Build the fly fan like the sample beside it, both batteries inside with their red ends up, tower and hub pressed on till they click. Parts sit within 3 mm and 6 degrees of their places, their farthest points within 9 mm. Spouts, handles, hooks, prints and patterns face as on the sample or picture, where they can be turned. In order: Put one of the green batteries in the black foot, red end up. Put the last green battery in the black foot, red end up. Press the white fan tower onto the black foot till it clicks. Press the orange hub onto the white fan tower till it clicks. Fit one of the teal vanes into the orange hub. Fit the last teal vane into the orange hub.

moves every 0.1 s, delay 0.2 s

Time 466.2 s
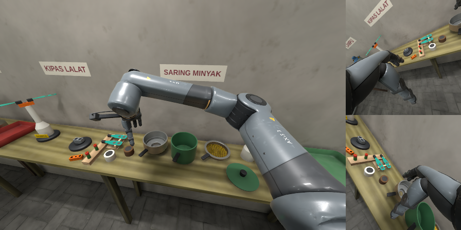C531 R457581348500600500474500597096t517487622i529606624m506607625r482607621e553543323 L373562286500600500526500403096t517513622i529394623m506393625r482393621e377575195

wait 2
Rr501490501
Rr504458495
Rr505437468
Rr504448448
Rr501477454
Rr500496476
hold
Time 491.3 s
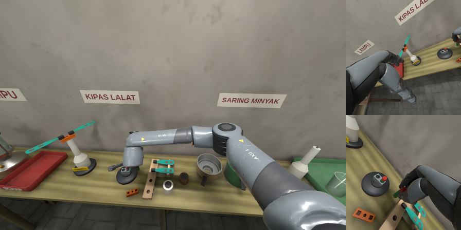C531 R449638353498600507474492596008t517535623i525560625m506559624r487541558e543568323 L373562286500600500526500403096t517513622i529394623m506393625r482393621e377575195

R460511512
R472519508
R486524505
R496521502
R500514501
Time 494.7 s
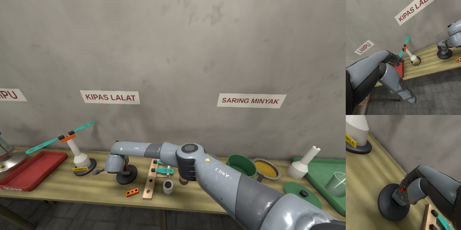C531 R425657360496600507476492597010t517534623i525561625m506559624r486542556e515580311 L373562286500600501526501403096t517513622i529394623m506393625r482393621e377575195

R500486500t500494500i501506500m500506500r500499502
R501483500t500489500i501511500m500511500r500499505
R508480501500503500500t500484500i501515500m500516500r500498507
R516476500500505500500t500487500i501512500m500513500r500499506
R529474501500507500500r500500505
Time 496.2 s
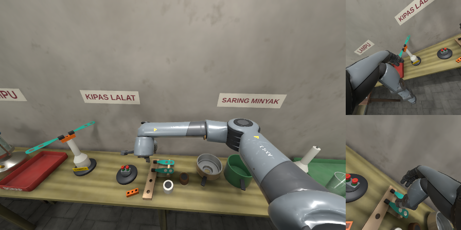C531 R471629360498600508503492600049t517514623i526579625m506579624r487540567e559563324 L373562286500600500526500403096t517513622i529394623m506393625r482393621e377575195

R553489501499507500500
R553490501499507500500
R553490501499508499500
R554490501500508499500
R554490500500507499500
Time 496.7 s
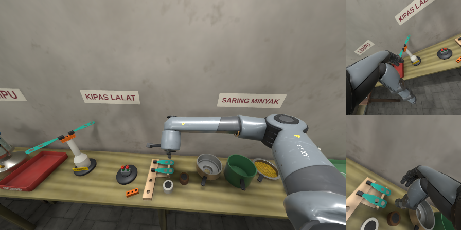C531 R501623361499600507517493598049t517514623i526579625m506579624r487540567e583556317 L373562286500600500526500403096t517513622i529394623m506393625r482393621e377575195

R553490500499507500500
R552491501499507500500
R553492501500507499500
R553491501500507499500
R554491501499507500500
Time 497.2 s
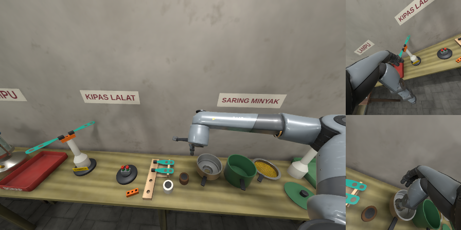C531 R530618361500600507530493595049t517514623i526579625m506579624r487540567e603548301 L373562286500600500526500403096t517513622i529394623m506393625r482393621e377575195

R553492501499507500500
R553492501500507500500
R553492501500507500500
R554493501500507499500
R554493501500507499500
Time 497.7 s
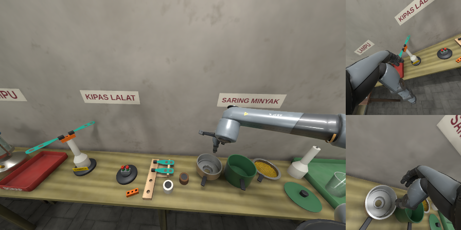C531 R560613361501600507543494590049t517514623i526579625m506579624r487540567e614539281 L373562286500600500526500403096t517513622i529394623m506393625r482393621e377575195

R553493501500507500500
R554494500499507500500
R554494500499507500500
R553493501500507500500
R553494501500507500500e501498486
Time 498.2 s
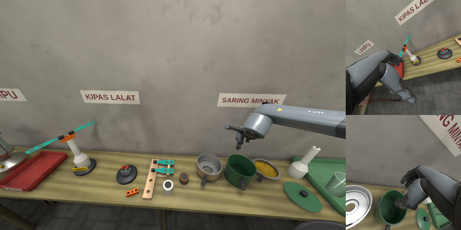C531 R590609361502600506554494584049t517514623i526579625m506579624r487540567e617533265 L373562286500600500526500403096t517513622i529394623m506393625r482393621e377575195

R554495501500507499500
R553495501500507499500
R554495500500508500500
R553495501500508500500
R553496501500507500500
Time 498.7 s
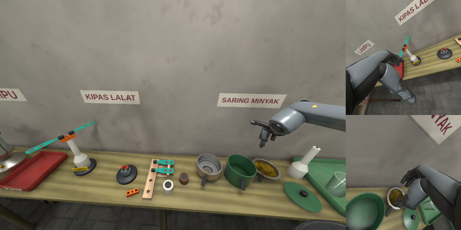C531 R620606362503600505565494576049t517514623i526579625m506579624r487540567e617530258 L373562286500600500526501403096t517513622i529394623m506393625r482393621e377575195

R554497501500507499500
R554496501500508499500
R554497501500508500500
R554498501501508500500
R554498500500508499500
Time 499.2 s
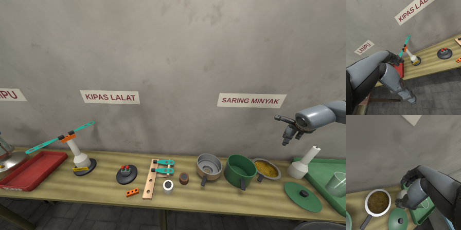C531 R650603362504600504575495565049t517514623i526579625m506579624r487540567e617531260 L373562286500600501526501403096t517513622i529394623m506393625r482393621e377575195

R553499501500508499500
R552502501500509499500
R551504501500509499500
R542508501500509499500
R531512501501508499500
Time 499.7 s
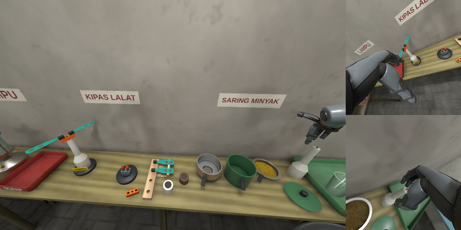C531 R679603362504600503585495553049t517514623i526579625m506579624r487540567e618538270 L373562286500600501526501403096t517513622i529394623m506393625r482393621e377575195

R517514500500505499500
R505513500
R500507500
hold
R499501500
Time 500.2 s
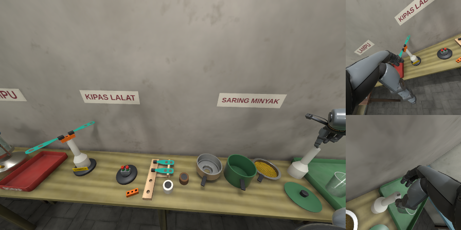C531 R694609362505600502590495543049t517514623i526579625m506579624r487540567e616548281 L373562286500600500526500403096t517513622i529394623m506393625r482393621e377575195

hold
R500500500
hold
hold
hold
hold
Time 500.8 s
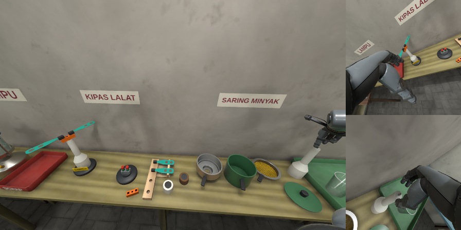C531 R694609362505600502590494543049t517514623i526579625m506579624r487540567e616548281 L373562286500600500526500403096t517513622i529394623m506393625r482393621e377575195

R500510499500500501500t500505500i500495500m500495500
R501520498
R501529498i500495500
R501532498t500500501i500499500m500500501
R500527499501499500500t501506499i500497499m500497499r500500499e499509505
R501518500t500501500i500498500m500498500r500500499
